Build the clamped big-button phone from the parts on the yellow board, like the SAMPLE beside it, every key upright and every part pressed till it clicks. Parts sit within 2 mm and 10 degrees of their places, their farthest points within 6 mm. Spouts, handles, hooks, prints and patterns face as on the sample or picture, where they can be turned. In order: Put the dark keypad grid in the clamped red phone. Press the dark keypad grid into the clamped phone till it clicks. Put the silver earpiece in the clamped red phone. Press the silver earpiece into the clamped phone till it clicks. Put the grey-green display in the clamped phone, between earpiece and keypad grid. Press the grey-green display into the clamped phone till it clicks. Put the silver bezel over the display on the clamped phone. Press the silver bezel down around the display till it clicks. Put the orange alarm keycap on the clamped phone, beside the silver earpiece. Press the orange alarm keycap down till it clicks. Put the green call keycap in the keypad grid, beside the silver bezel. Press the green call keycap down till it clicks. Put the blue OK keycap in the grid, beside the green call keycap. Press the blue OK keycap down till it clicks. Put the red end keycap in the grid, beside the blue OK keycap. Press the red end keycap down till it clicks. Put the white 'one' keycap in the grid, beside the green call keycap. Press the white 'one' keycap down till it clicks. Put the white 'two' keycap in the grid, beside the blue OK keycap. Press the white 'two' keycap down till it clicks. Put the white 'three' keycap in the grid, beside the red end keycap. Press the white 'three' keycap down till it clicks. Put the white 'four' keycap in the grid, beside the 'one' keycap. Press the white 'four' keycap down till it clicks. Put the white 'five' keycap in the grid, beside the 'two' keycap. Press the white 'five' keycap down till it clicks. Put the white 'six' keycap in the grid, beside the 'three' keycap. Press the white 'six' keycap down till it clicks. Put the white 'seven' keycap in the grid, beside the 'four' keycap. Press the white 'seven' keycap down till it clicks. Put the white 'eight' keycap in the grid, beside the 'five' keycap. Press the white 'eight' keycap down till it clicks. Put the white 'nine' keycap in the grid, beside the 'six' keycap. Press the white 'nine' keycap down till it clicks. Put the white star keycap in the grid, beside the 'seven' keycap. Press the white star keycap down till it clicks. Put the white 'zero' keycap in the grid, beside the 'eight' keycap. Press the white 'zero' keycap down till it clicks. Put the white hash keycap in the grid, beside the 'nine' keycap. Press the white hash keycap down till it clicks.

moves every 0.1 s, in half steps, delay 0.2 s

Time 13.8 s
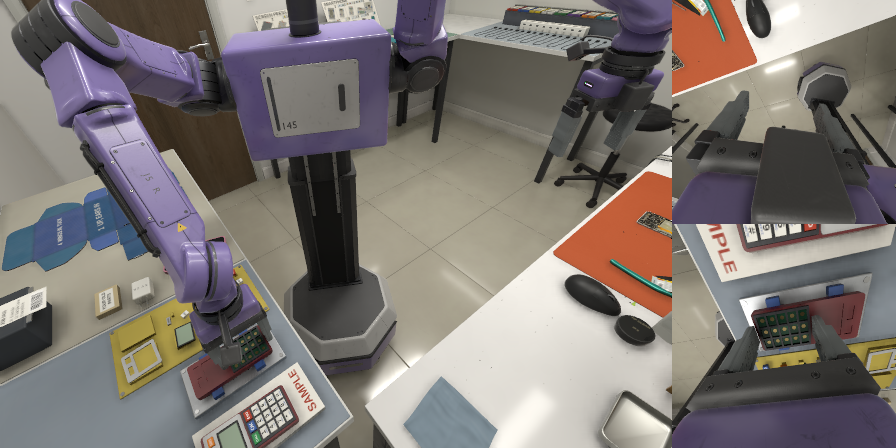C542 R452633317500600500419500442075e415519364 L609578378500600500401500489094e537491407

R500486500
hold
hold
hold
R500500500500500500460
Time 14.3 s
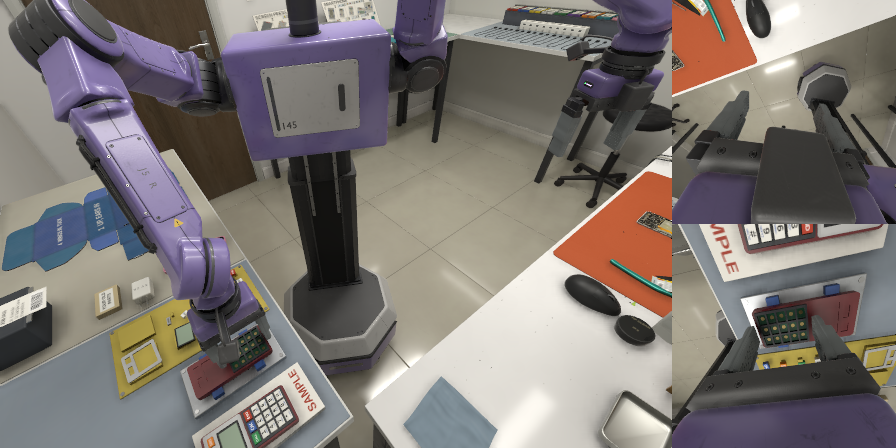C542 R452631317500600500419500442075e415518365 L609578378500600500401500489094e537490407

hold
hold
hold
R500502500
R500512500
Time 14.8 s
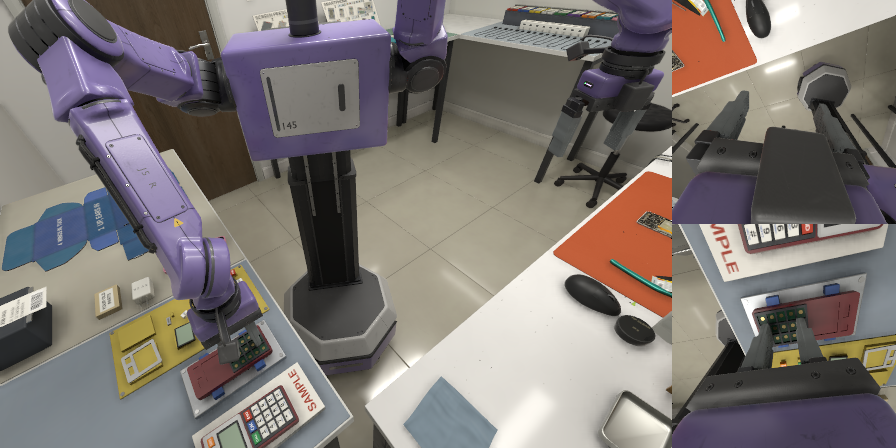C542 R452631317500600500419500442035e415518365 L609578378500600500401500489094e537490407

R500522500
R500532500
R500534500
R498536501
hold
R498536501
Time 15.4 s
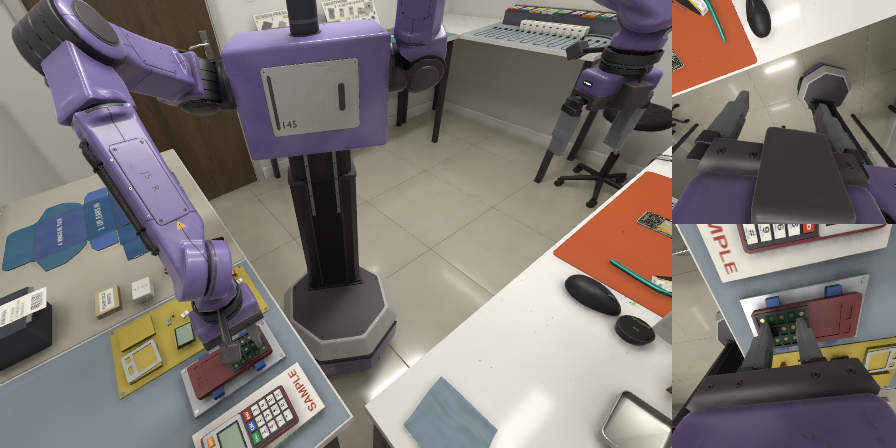C542 R452633317500600499419499442035e415519364 L609578379500600500401500489094e537490407

hold
hold
R498508501
R496482502503500501478e499482512
R483472506e489472519
R465466511500502500500
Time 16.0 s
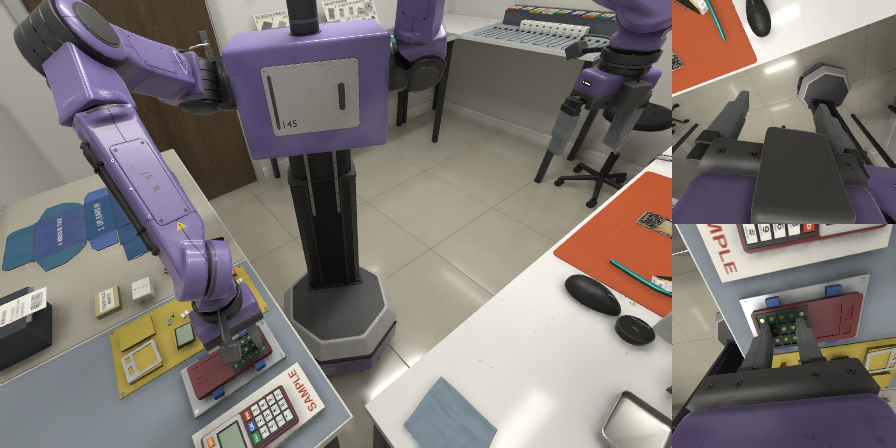C542 R452633317500600500419500442033e415519364 L609578379500600500401500489094e537491407

R437474526
R412486534500504500500
R392496540500506500500
R380500541500508500500e427474542
R375500544500508500500e427474547
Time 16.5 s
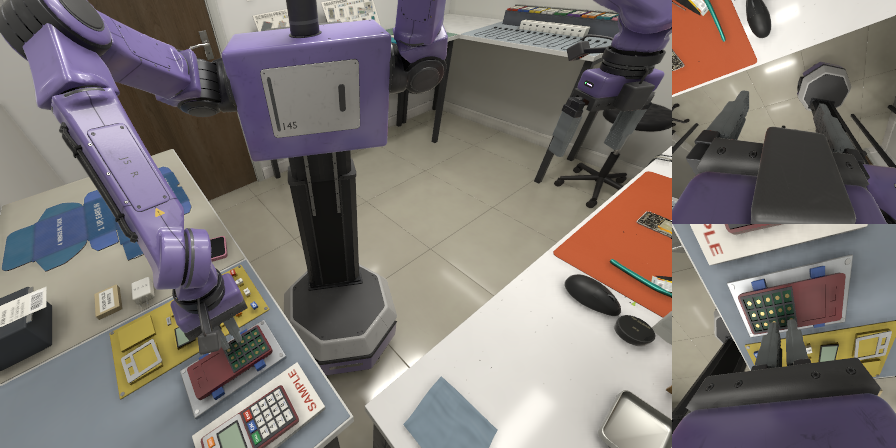C542 R442628321500600500418500443013e406513370 L609578378500600500401500489094e537491407

R374500548500508500500
R383500547
R395504541501506502500
R417516530
R439530521501504502500
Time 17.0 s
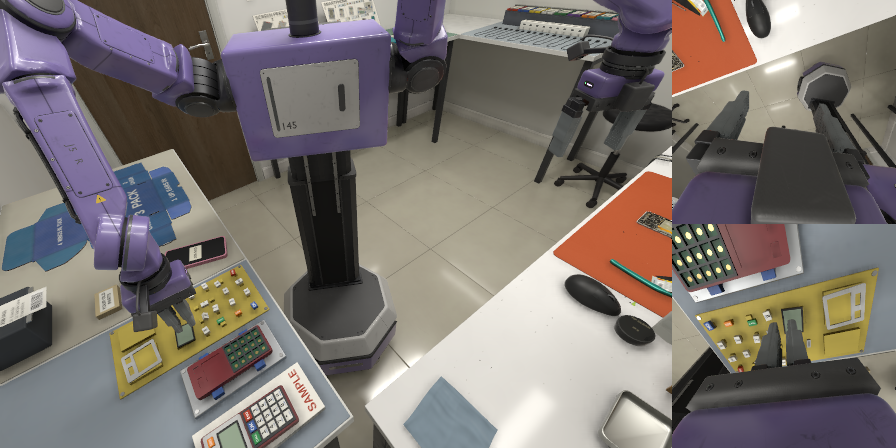C542 R417628329501600499415500447013e391509379 L609578378500600500401500489094e537490407

R464534513
R481530507
R493518504
R496510502
hold
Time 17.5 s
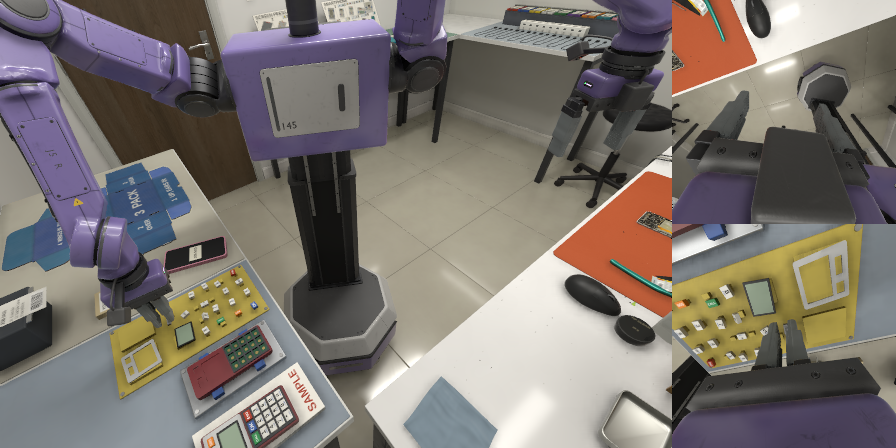C542 R407633333500600500414500449013e387512380 L609578378500600500401500489094e537491407

hold
hold
R500510500
R500520500
R500526500e510512484
R500524500
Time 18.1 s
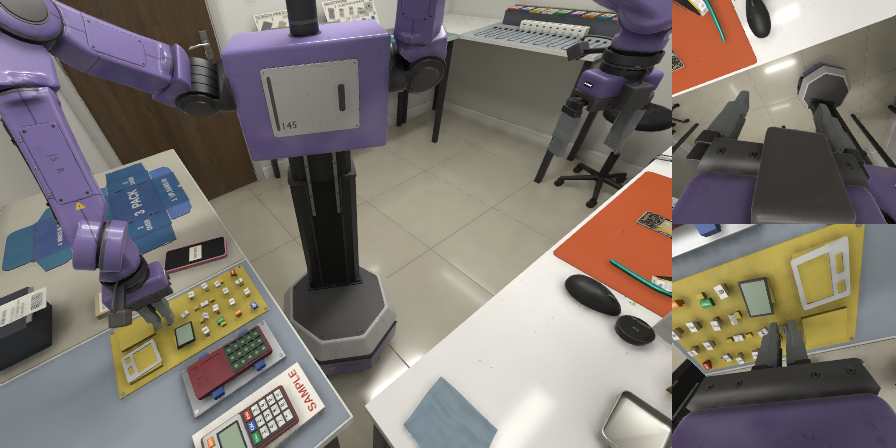C542 R407635333500600500414500449013e388513379 L609578378500600500401500489094e537491407

R500516500
R500510500
hold
hold
hold
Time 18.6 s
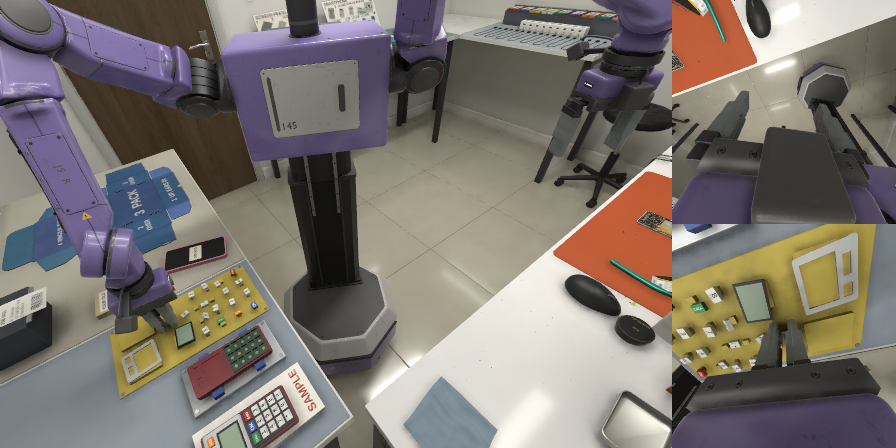C542 R407639333500600500414500449013e389514377 L609578378500600500401500489094e537491407

R500500500500500500487
hold
hold
hold
hold
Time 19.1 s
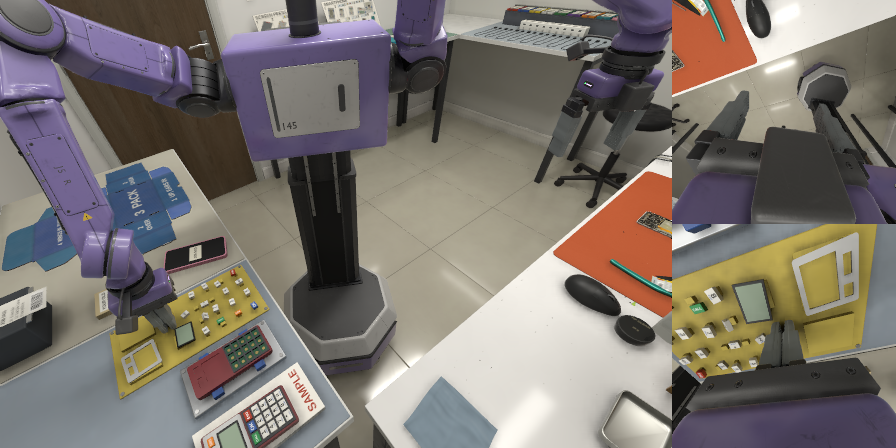C542 R407639333500600500414500449006e389515377 L609578378500600500401500489094e537491407

hold
R500478500
R504456498
R515442486
R531444469500498500500
R556456441500496500500
R577468415500492500500e547514459
R595482398500492500500e564530440
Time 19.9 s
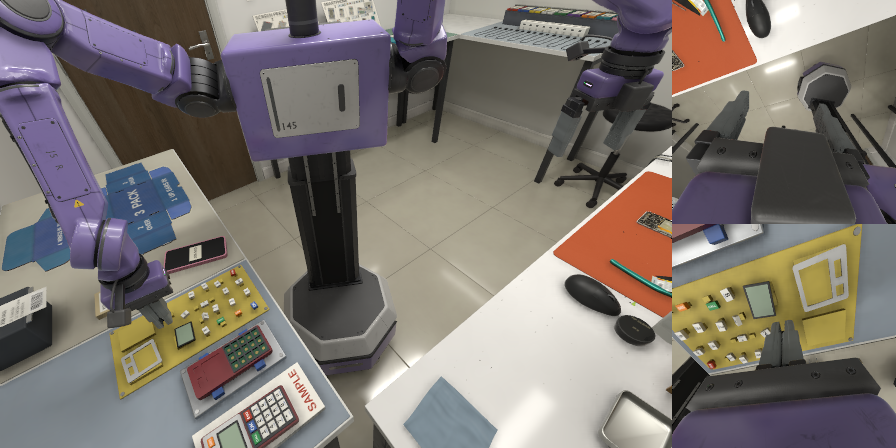C542 R410631330500600500414500449006e389511379 L608578378500600500401500489094e537491407

R604492386500490500500e573542431
R604498391499492498500e574550432
R596502401499492498500
R576510423499494498500
R555518444
